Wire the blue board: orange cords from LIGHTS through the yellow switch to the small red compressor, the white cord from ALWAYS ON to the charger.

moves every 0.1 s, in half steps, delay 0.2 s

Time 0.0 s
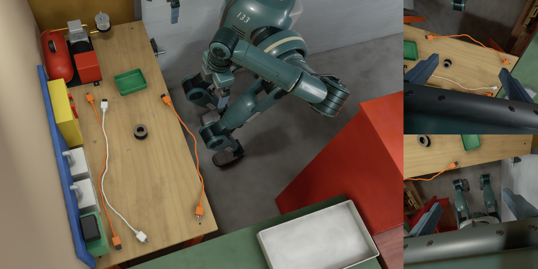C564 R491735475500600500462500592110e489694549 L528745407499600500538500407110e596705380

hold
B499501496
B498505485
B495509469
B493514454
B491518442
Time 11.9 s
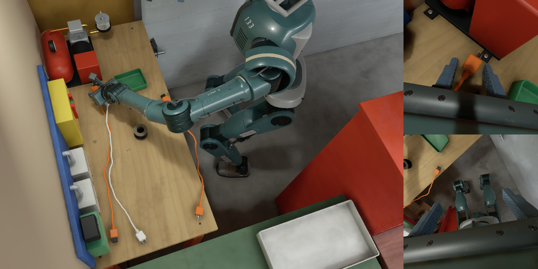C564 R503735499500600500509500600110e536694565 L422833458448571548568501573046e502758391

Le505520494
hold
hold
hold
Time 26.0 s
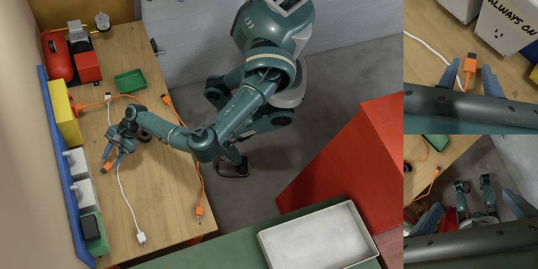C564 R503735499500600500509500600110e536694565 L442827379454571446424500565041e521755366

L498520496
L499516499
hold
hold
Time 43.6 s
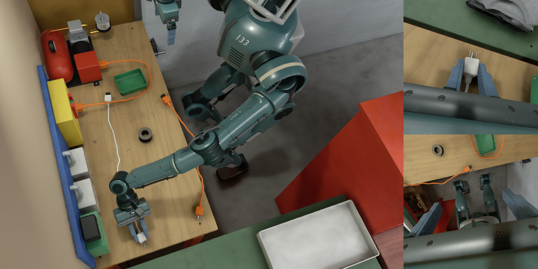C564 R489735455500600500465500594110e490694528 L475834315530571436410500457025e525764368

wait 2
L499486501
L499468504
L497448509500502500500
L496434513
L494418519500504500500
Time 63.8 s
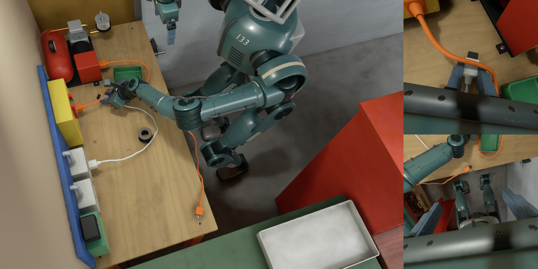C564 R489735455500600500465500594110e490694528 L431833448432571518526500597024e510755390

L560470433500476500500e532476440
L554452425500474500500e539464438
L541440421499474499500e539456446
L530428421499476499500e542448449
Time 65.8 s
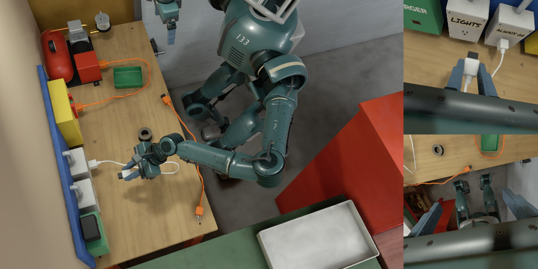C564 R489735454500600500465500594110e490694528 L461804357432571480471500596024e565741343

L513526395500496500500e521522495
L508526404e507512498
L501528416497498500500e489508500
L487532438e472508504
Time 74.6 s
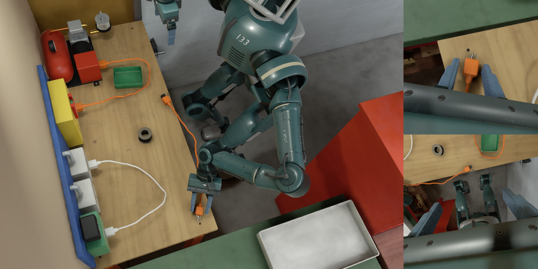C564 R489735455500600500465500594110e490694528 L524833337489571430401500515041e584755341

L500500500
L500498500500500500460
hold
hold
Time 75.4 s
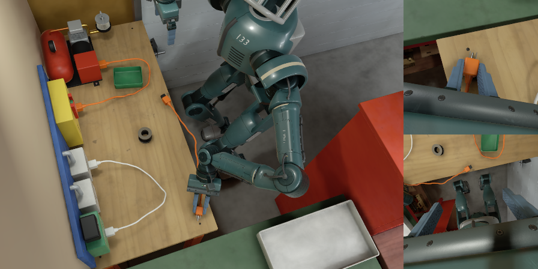C564 R489735455500600500465500594110e490694528 L524834337489571430401500515024e584755341

hold
L497488506
L492472514
L484456523500498500500
L478448532
L468444549
L460444564500498500500e428482504
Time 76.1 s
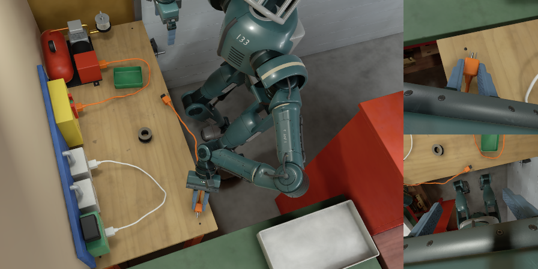C564 R489735455500600500465500594110e490694528 L522829340490571430401500515024e583755341

L452444575
L447444574497498500500
L441438563499502501500
L435430543500506500500
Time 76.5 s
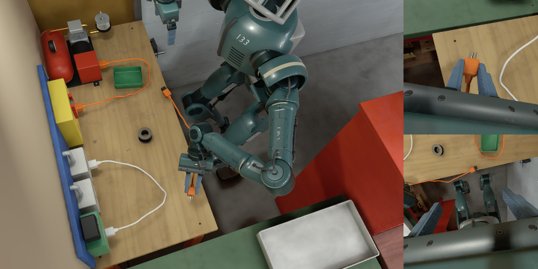C564 R489735455500600500465500594110e490694528 L514817352490571430401500514024e570751342

L431422518500510500500
L429418497500514500500
L431416477500518500500e497460506
L434418465501518501500e509458503
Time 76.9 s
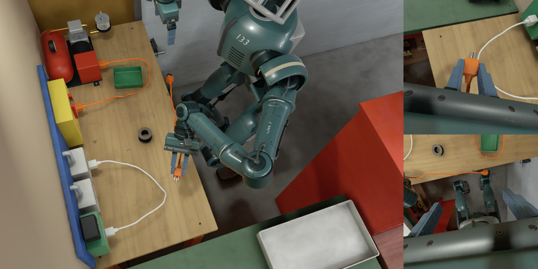C564 R489735455500600500465500594110e490694528 L502802362488570430402500517024e557746345

L435418458500520503500
L435422458500522500500
L431428457500526500500
L428438460500530503500
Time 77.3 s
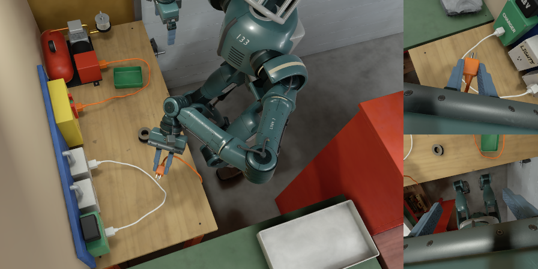C564 R489735455500600500465500594110e490694528 L488785356479571432405500530024e557738346

L435462467500534503500
L441488478499538501500
L452516490500540500500
L459536500500538500500
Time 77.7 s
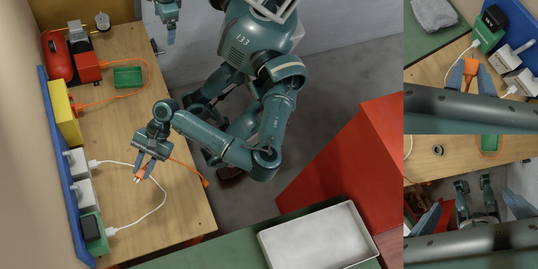C564 R489735455500600500465500594110e490694528 L474772348465571438413500549024e559735346

L469556507501538501500e515520492
L475566512501538501500e515524492
L476574516500538500500e515524492
L476580516500538500500
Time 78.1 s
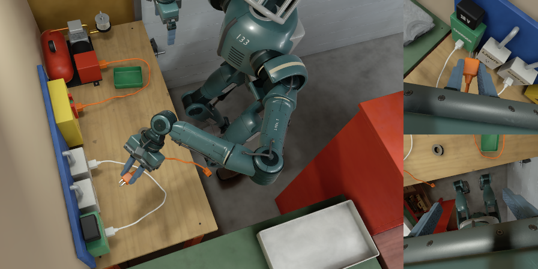C564 R489735455500600500465500594110e490694528 L464779347450570450430500571024e561739345

L474584516500538500500
L472588515501536501500
L471586508501530501500
L468582503500522500500
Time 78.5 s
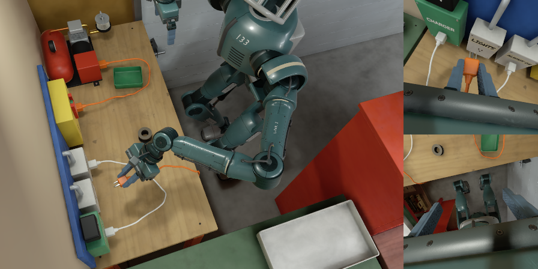C564 R489735455500600500465500594110e490694528 L459795351438570466452501588024e563745344

L467570497500512500500e466522510
L473558494
L480540492
L484530493
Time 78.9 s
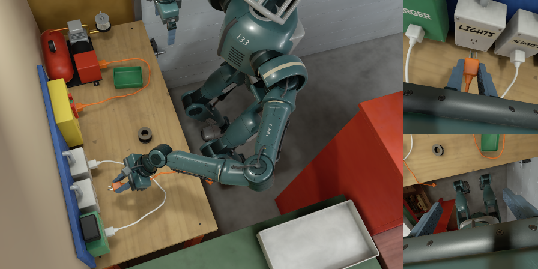C564 R489735454500600500465500594110e490694528 L452812352433571477467500594024e558751345

L490514496
hold
hold
hold
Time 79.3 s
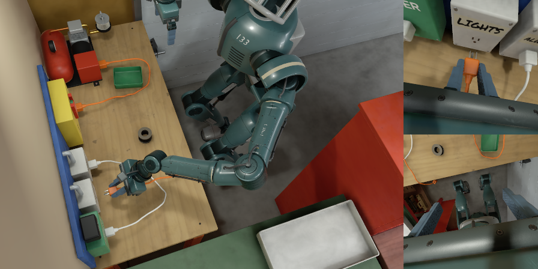C564 R489735454500600500465500594110e490694528 L449819350433571477467500594024e554754346

hold
hold
hold
hold
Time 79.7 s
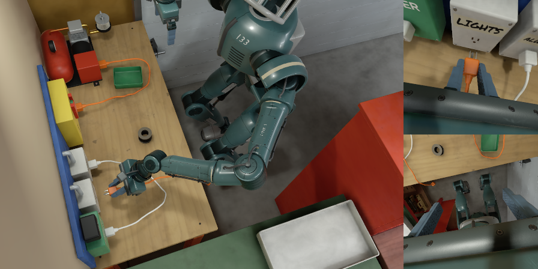C564 R489735455500600500465500594110e490694528 L449819351433570477467500594024e554754346

hold
hold
hold
hold
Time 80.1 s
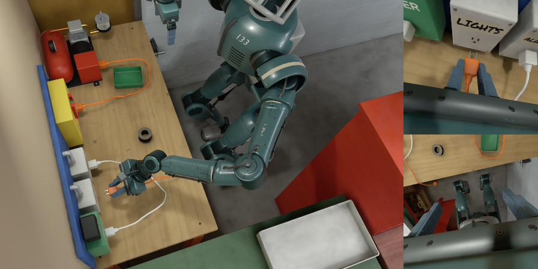C564 R489735455500600500465500594110e490694528 L449819351433570477467500594024e554754346

hold
hold
hold
hold
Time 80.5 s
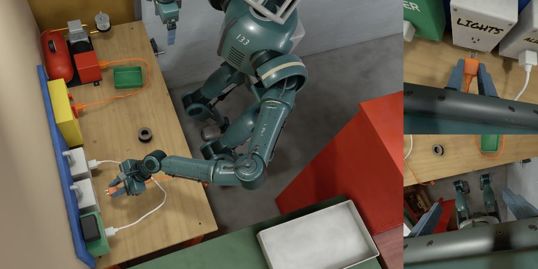C564 R489735455500600500465500594110e490694528 L449819350433570477467500594024e554754346

hold
hold
hold
hold
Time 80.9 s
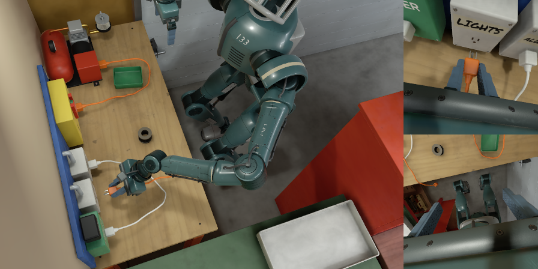C564 R489735455500600500465500594110e490694528 L449819350433570477467500594024e554754346

hold
hold
hold
hold
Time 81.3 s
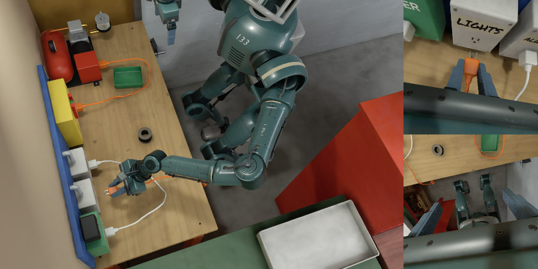C564 R489735455500600500465500594110e490694528 L449819350433570477467500594024e554754346

hold
hold
hold
hold
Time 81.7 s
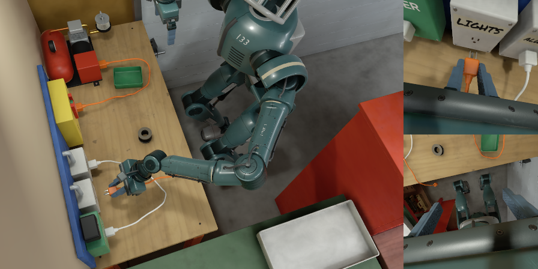C564 R489735455500600500465500594110e490694528 L449819351433570477467500594024e554754346

hold
hold
hold
L491504497
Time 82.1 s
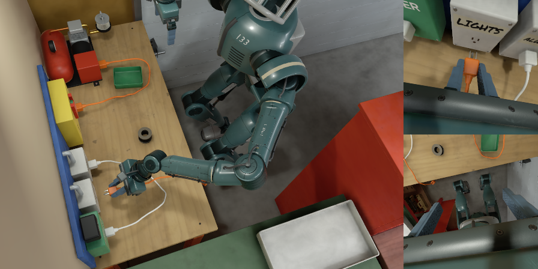C564 R489735455500600500465500594110e490694528 L449819351433570477467500594024e554754346

L483506495
L477506492
L476504491
L480502492
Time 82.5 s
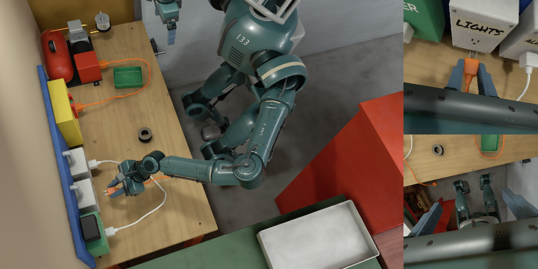C564 R489735455500600500465500594110e490694528 L447820350433570477467500594024e553755347

L484500493
L486500495
L486500495
hold
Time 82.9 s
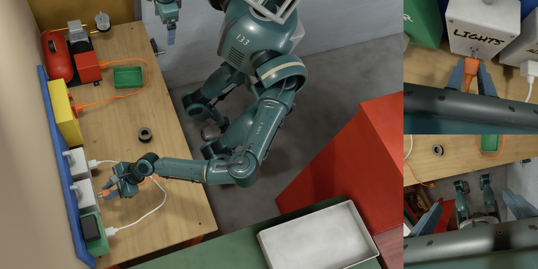C564 R489735455500600500465500594110e490694528 L443820349433571477467500594024e549755348

hold
hold
hold
hold
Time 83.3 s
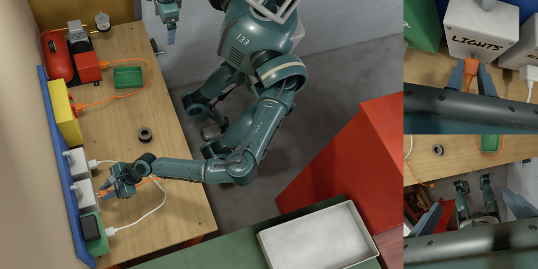C564 R489735455500600500465500594110e490694528 L441820348433570477467500594024e548755349

hold
L493502496
L486502495500500500500
L483502492
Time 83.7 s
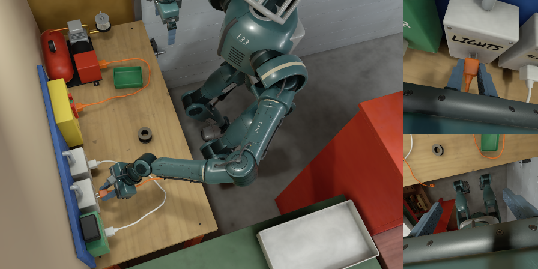C564 R489735455500600500465500594110e490694528 L441820348433570477467500594024e548755349

L481500494e488496507
L478500491500500503500e480496509
L473500491499500504500
L473498491
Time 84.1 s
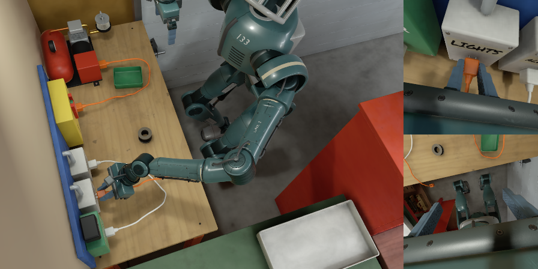C564 R490735455500600500465500594110e490694528 L440820347433571477467500595024e546755350

L471498490
hold
L470498488
hold
